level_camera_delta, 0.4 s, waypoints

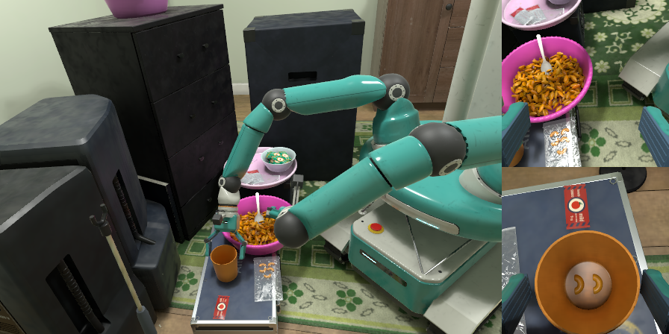R -149 758 702, -12 77 -63, -98 0 20, 96. L 63 566 658, 9 56 83, 97 15 -21, 96. Camera 955, -5 53 85, 100 9 0

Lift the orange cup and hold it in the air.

R498512492500501500500 L500500499
